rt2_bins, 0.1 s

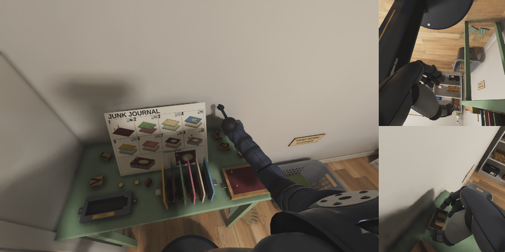R 587 -416 31, 40 5 -91, 12 -99 0, 30, tips 15 16 124, 15 79 125, 6 44 75, -10 40 66, -21 39 60. L 143 88 -28, 41 -91 5, 44 25 87, 50, tips 15 -14 124, 21 -79 125, 4 -79 125, -12 -80 122, -27 -82 109. Base. Head -18 48. Camera 125 -25 673, 64 -21 -74, -31 -95 0

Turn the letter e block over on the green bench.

0 128 128 129 128 128 128 233 128 133 127 128 124 128 128 128 128 128 128 128 128 128 128 128 128 128 128 128 128 122 128 128 128 128 128 128 128 128 128 128 128 128 128 128 128 128 128 128 128 128
